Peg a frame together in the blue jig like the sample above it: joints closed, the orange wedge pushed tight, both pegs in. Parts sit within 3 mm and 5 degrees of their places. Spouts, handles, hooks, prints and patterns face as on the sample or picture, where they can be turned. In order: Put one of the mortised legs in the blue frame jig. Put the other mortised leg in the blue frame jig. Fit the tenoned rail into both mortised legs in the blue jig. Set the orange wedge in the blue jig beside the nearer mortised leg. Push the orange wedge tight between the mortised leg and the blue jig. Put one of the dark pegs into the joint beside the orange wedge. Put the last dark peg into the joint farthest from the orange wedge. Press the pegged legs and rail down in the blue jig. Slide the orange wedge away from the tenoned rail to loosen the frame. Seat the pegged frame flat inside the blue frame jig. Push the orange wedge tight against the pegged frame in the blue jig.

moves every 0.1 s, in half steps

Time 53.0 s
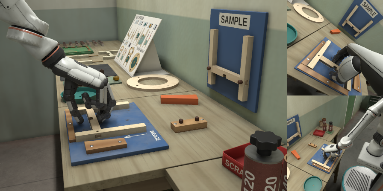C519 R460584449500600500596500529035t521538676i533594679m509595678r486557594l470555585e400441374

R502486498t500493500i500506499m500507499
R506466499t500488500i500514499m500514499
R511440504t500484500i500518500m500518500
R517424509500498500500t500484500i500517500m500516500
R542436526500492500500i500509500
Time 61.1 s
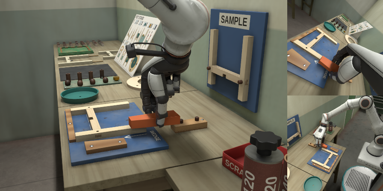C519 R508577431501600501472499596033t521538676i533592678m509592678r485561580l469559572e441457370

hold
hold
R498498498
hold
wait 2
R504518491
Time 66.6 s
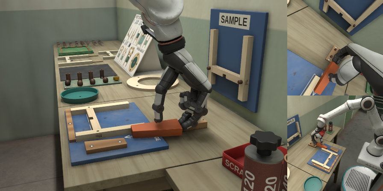C519 R519579431468594490590534527054t521529676i534604678m509605678r486557594l470556585e434455378

R476498487
R467500490
R463502491
R461502491i500499499
R459500490
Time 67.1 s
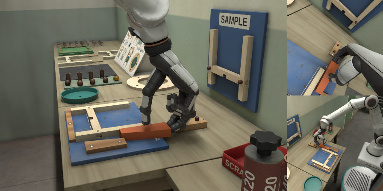C519 R511580429468594490590534527054t521529676i534604678m509605678r486557594l470556585e429451376

R459500490
R459500490
R461500489
R465500490
R475500491i499497500m500499499
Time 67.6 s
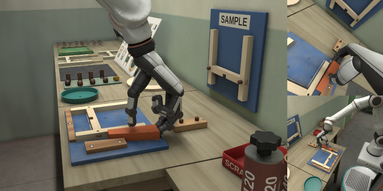C519 R501579427469595491591533527059t521529676i535610678m509609679r486557594l470556585e423447373

Rm500495499
Ri499491500
R489504496i499489499m500492498
Ri499488499m499491498
Ri499487499m499491498
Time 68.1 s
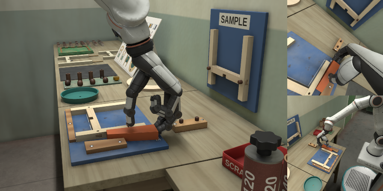C519 R501579427469594491591533527059t521529676i534610679m509608678r486557594l470556585e422447373

Ri499487499m500491498
Ri499486498m500490498
hold
Ri499487497
hold
Rm500493498
R498502491i498487498
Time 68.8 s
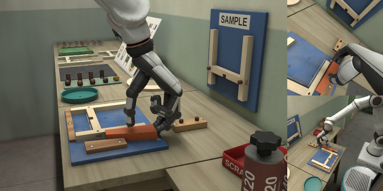C519 R501580427469594490590533527055t521529676i534606678m509604678r486557594l470556585e422447373

R508502489
R505500487
R490500486m500498500
R483500495i499493499
R481502505m500500501
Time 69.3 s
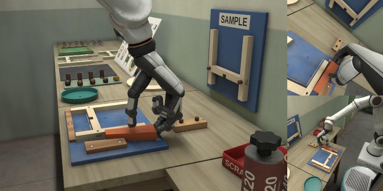C519 R502579426468594491590533527051t521529676i533602678m509601677r486557594l470556585e422447373

R483504505i500492499
R487504502m500499500
Rm500499499
Rm500500499
Ri500493499
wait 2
Rm500500501
hold
Ri500493498
hold
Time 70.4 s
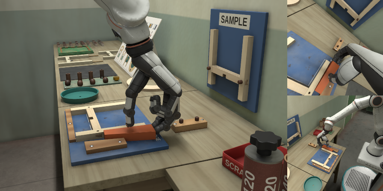C519 R501580427468594490590533527053t522529676i534604678m509604678r486557594l470556585e422447373

Rm500500499
R492502501
R489500506i499493499
R488500508
R490500508
R491502504m499499500
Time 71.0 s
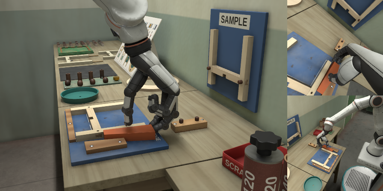C519 R499580429468594490590533527053t522529676i534601677m509605678r486557594l470556585e422447374

Ri499496500
Ri500499501
Ri500501501m500497500
Ri500502501m501496500
Ri500503501
Ri500504500
Ri500504500m500495500
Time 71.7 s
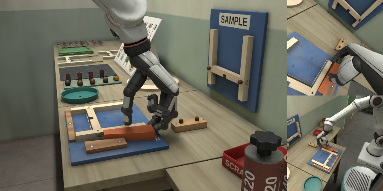C519 R499580429468594490590534527053t522529676i534601678m509606678r486557594l470556585e422447374

Rm500495499
Ri500502500m500494499
Ri500501500
hold
R505500493
R515500486
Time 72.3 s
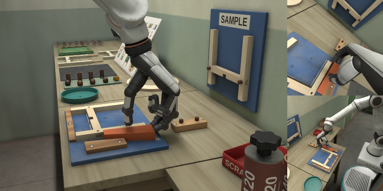C519 R499580429468594490590534527054t522529676i534605678m509604678r486557594l470556585e422447374

R520500467m499495499
R522498447m499498499
R518496436m500503500
R513496439
R500498453m500503501
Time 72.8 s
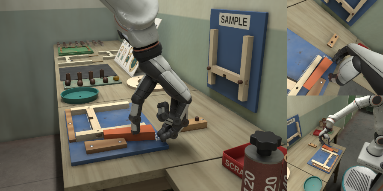C519 R505580415467594490590534527053t521529676i534605678m509603678r486557594l470556585e423447370

R485498469
R475498483m500501500
R469498492
R475498502
R484498509
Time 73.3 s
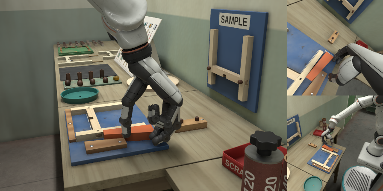C519 R499580412468594490590534527054t521529676i533605678m509604678r486557594l470556585e419444367

R492498513
R495498513i500499500
R496500511
R496500509
hold
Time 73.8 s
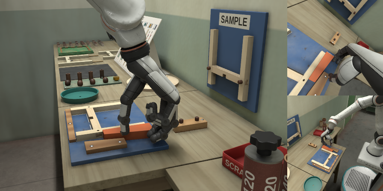C519 R498580416468594490590534527053t522529676i533603678m509604678r486557594l470556585e419445368

R498498502i501501500
hold
hold
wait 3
R498500500
Ri500500499
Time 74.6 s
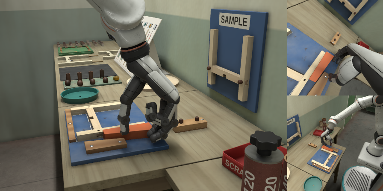C519 R498580416467594490590534527054t522529676i534604678m509604678r486557594l470556585e419445369

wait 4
Ri500501501
hold
hold
R513498498
R525496498
R530498503500498500500i500499500
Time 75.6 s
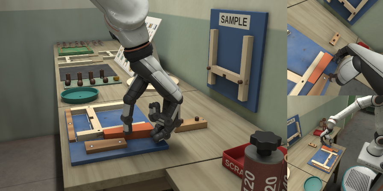C519 R500580416467594490590534527054t522529676i534605678m509604678r486557594l470556585e421445369

R528498513500496500500
R513498529500496500500
R499498540500496500500
R488498543500496500500
R485498538500496498500
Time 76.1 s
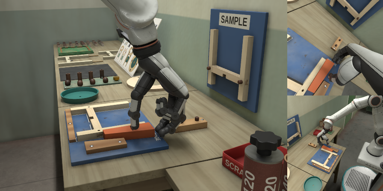C519 R504580423467594488589535530054t522529676i534604678m509604678r486557594l470556585e425448373

R483498523
R484498509
R489498502502500500500
hold
hold
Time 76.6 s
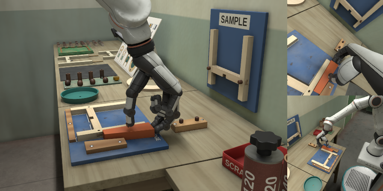C519 R500580428468594488589534532054t522529676i534604678m509604678r486557594l470556585e423448374

hold
R496498497
R491498494
R489498494
R487498494
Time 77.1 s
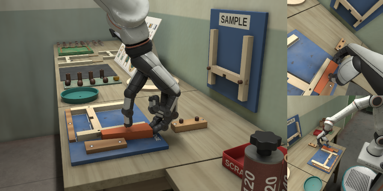C519 R499580427468594488589534532054t522529676i534604678m509604678r486557594l470556585e422447374

R487498494
R489498494
R489498494
R489498494
R487500494
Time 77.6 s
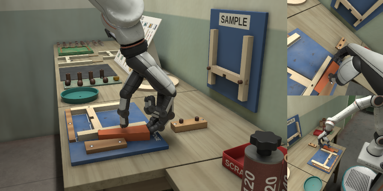C519 R497580426468594488589534532055t522529676i534606678m509604678r486557594l470556585e420446373

R485502495
R483502495
R481502492500502502500i499494499
R498498498500500500500i499492499m500497500
R502502498500498502500i499489499m500495500
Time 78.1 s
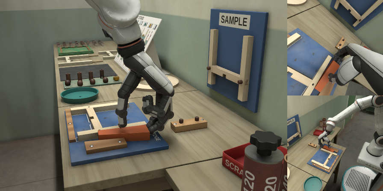C519 R496580426469595489589533531057t521529676i534608678m509606678r486557594l470556585e419445372

Ri499489498m500495499
Rm500496499
R494500497i500491498
Ri500491499
Ri500490499
hold
R492502497i499490499
Ri499490499
Ri499490499
Ri499489499
hold
R494502497499500504500m501499500
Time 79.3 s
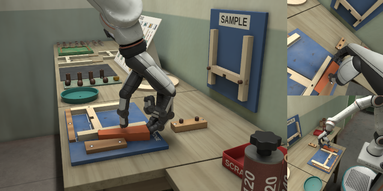C519 R497580426469594489589533532054t521529676i534605678m509603678r486557594l470556585e420446372

R500502500499504504500i499489498
R508504503500510502500
R507502516m500501500
R505500527m499501500
R498500530i500498499m499501500
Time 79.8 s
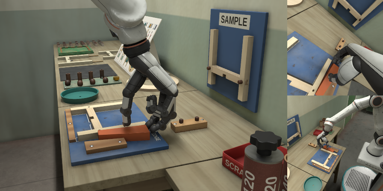C519 R498580429467594490590534527049t521529676i533596677m510603678r486557594l470556585e422447375

R491500525i500504500
R485498514i501507501
R480498507i502508502
R479500502i503508502
R481502503i503506501
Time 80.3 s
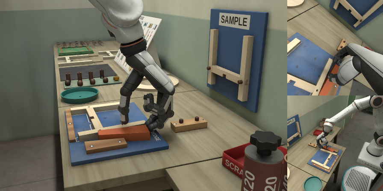C519 R496580432468594490590534526053t522529676i531602678m509604678r486557594l470556585e421447375

R485502503i504504501
hold
Ri504501501
Ri504500500
Ri505499500
R499500506
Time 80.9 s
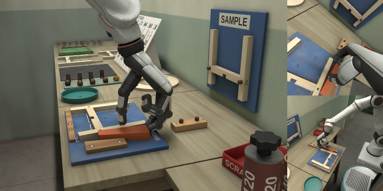C519 R495580431468594490591534526055t522529676i533606678m509605678r486557594l470556585e420447375

R506500501i505499500
R509498485
R508496469i503501500
R500496467
R488498475i498500500
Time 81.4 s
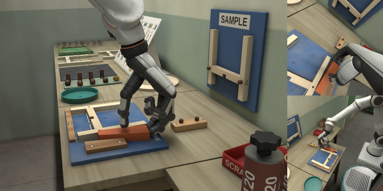C519 R497580426467594490590534527055t522529676i537606678m509604678r486557594l470556585e421446373

R483498485500500500500i498499500
R477500490i497497500
R473502491i497494500
R469506490i497491499m500495499
R473508491i498488499m500491499
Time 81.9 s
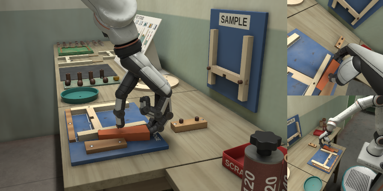C519 R494579425470595491591532528064t521529676i534615679m509613679r486557594l470556585e417444371

R477508490i498484498m500488498
Ri498481498m500486498
Ri498479497m500484497
Ri498477497m500483497
Ri498476496m500481496
Ri497474495m500480496
Ri497473495m500479496
Ri497472495m500478496
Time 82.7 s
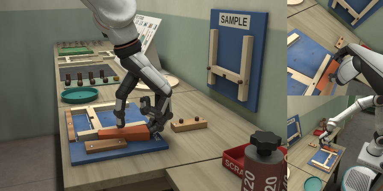C519 R495580425470595491591531528061t521529676i534612678m509610679r486557594l470556585e417444371

Ri497471495m500478495
Ri497470494m499477494
Ri497470494m499477494
Ri498469493m499476493
Ri498468493m499476493
R487506494i497468493m499476493
R510506502i497468493m499477493
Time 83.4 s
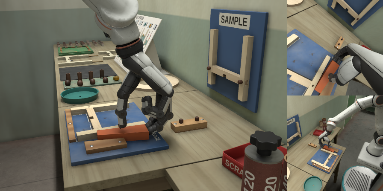C519 R496580426470595491591532527051t521529676i534602678m509601677r486557594l470556585e418445371

R521506510m499480493
R521504518
R511502527i498487495m500496498
R500500535i498493497m501509503
R490500531i499499499m501517505
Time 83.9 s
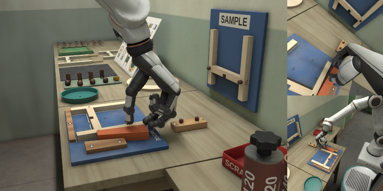C519 R500580433467594490590534527034t522529676i531578671m509591674r486557594l470556585e424448376

R488500522i502518505m500516505
R486500510i503524507
R484500501i503524506m500504501
R487504495i503522505
Ri503523504
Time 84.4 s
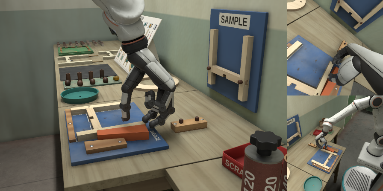C519 R497579435468594490590533527047t522529676i532589674m509604678r486557594l470556585e422448376

Ri503525504
Ri504526504
Ri504528504
R494512497i505529504
R491514496i505530504
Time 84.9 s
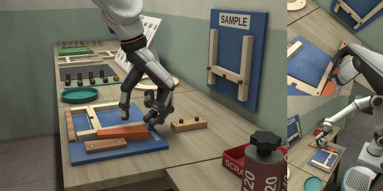C519 R497578435468594491590533527050t522529676i533596675m509604678r486557594l470556585e421447376

R487514495i505531504
R485516493i505531504
R485518491i505532503
R504502501500500500500
Ri505530502
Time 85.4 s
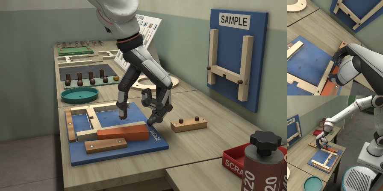C519 R496577434470595492591531527062t522529676i536620679m509604678r486557594l470556585e419446375

Ri499497500
Ri497479499
Ri497479499
Ri498488499
hold
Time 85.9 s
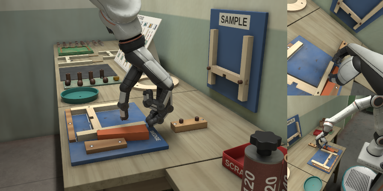C519 R496578435469595491591532527055t521529676i534606678m509604678r486557594l470556585e420447375

hold
hold
Ri500499500
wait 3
R504504501499500504500
R508508501497500506500
R506510501
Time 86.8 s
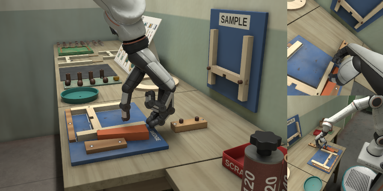C519 R497580435467594490590535527054t522529676i534604678m509604678r486557594l470556585e422448376

R498508498
R496504497
hold
hold
hold
R495498495
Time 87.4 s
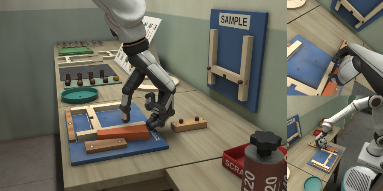C519 R497581435467594490590535527054t522529676i534604678m509604678r486557594l470556585e423448377

R489498494
R487498494
R489498492
hold
hold
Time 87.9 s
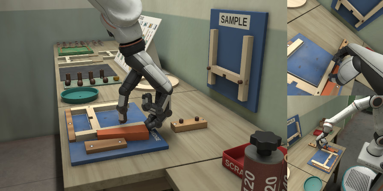C519 R495581434467594490590535527055t522529676i534605678m509604678r486557594l470556585e421448376

Ri500498499
hold
Ri500498499
Ri500497500
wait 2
R505498497
R509498494
R512500480i499498500
R510500465i500501500
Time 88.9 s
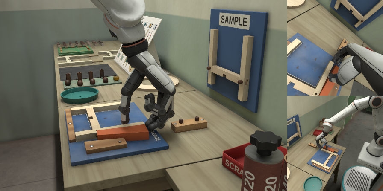C519 R497581432467594490590535527053t522529676i534602678m509604678r486557594l470556585e422448376

R505500464502500498500
R495500471
R486500479
R480500486
R477502492
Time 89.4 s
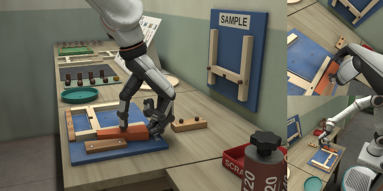C519 R496581426468594491590534527055t522529676i534606678m509605678r486557594l470556585e420446372

R475504493
R471506491m500498500
R469510490i499493500m500495500
R473512493i499490499m500492499
Ri499486499m500489499
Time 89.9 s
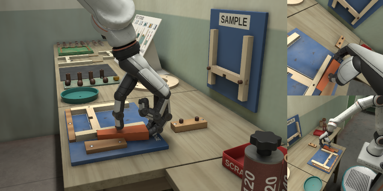C519 R494580425470595492591531527063t522529676i534614679m509612679r486557594l470556585e417444371

R477512492i499484498m500487498
Ri499482499m500486498
Ri499481498m500484497
Ri499479498m499483497
Ri499477497m499482496
Ri498476497m499481496
Ri498475496m500480496
Ri498474495m500479495
Ri498473495m499478495
Ri498472494m499478494
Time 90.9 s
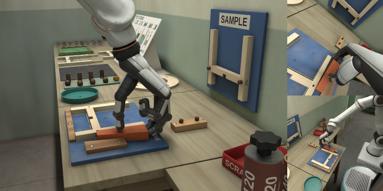C519 R494581425471595492591530527059t522529676i534610679m509609679r486557594l470556585e417444371

Ri497472495m499478494
R465512490i497471494m499478493
R459514488i497471494m499477494
Ri497470493m499477493
hold
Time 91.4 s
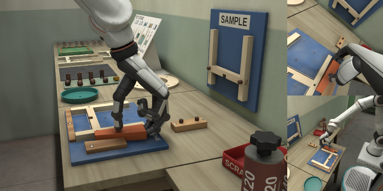C519 R493581426471595492591530528057t522529676i534608678m509607678r486557594l470556585e416444371

Ri497469493m499476493
Ri497469493
Ri497469493
Ri497468493m500476493
hold
Ri497468492
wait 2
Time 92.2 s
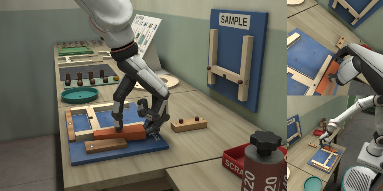C519 R493581426471595492591530528055t522529676i534605678m510604678r486557594l470556585e416444371

R460512485m499477493
R452510483i497469492
R448512482494502509500m498477492
R449514480i496468491
R449514480496502509500
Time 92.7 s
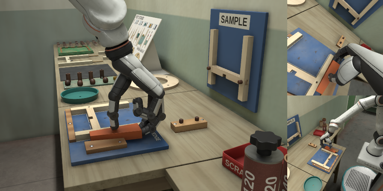C519 R490580425472596492592529527055t522529676i534605678m509605678r486557594l470556585e414443370

R447516480
R455516479i496468491
R463516481
Ri496471492
R468516484m500481494
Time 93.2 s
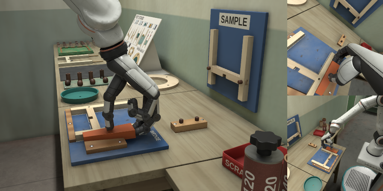C519 R487580425471595493592530527050t522529676i533600677m509601676r486557594l470556585e412442369

Ri497474493m500482495
Rm500483495
Ri497475494m499484496
Ri497476494m499484496
Rm499485496
Ri497477494m500485496
Rm500486497
R472514485i498478495
R488506488494500509500m500487497
R506498491494498509500i498479495
R517496495497498508500m499489497
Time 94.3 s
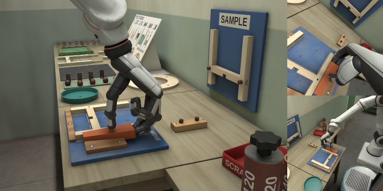C519 R489580424469595491591533527043t522529676i532593677m509594676r486557594l470556585e414443369

R522494500i498486496m499494499
R516484503i499493498m500501501
R508474501i500499500m500510503
R494468497i501509502m501512502
R487468495i502517504m500510502
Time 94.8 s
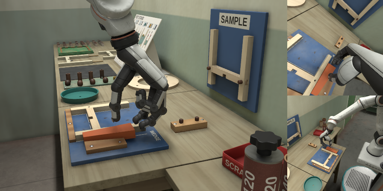C519 R492575425467594490590534527043t522529676i532587675m509599677r486557594l470556585e415443369

R488480498i502516503
R496492499m500502500
Ri501504501
hold
R494498497i500501500
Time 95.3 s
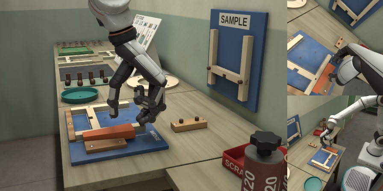C519 R491572425467594490590534527054t522529676i534604679m509604678r486557594l470556585e413443368

R477498492503500492500
R457500488505500485500
R452504487505500483500
R459510488505500487500
R477514492
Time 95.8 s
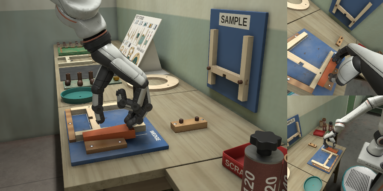C519 R482574422478597494593522528054t522529676i534604678m509604678r486557594l470556585e403439363

R491518494
R496520497
R496520497
R494514497
hold
